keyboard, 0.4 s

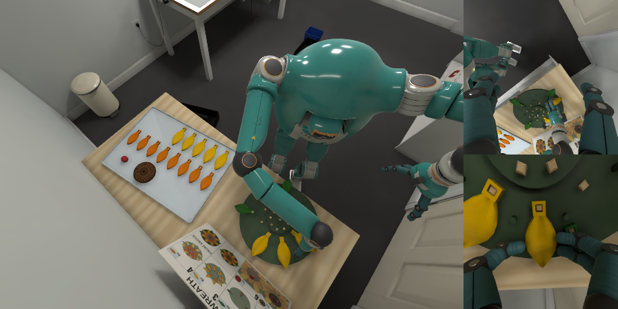R 241 917 47, 5 100 -4, 66 0 75, 44, tips 0 -31 130, 12 29 130, -12 31 131. L 476 652 173, 1 100 0, 13 0 -99, 126, tips 0 75 145, 12 -74 147, -12 -74 147. Base. Camera 1711, -4 90 43, 100 5 0

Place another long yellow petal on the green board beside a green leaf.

R> d1 r7 i1 j2 z6 thumb 0 0 1 index 0 2 1
